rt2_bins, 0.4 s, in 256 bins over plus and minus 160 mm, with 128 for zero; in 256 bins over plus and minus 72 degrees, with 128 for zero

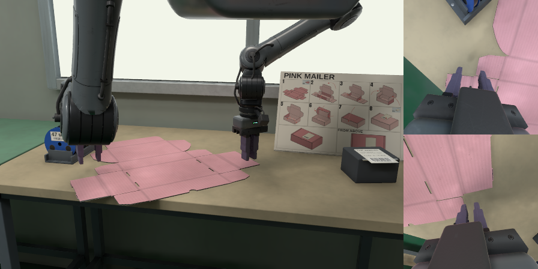R 341 -213 903, 0 0 -100, 4 -100 0, 17. L 517 231 906, 23 2 -97, 4 -100 -1, 40. Base. Camera -570 379 1285, 87 -41 -28, -43 -90 0

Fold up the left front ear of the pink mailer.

0 123 127 99 129 128 129 254 131 129 99 128 127 129 255 128 128 128
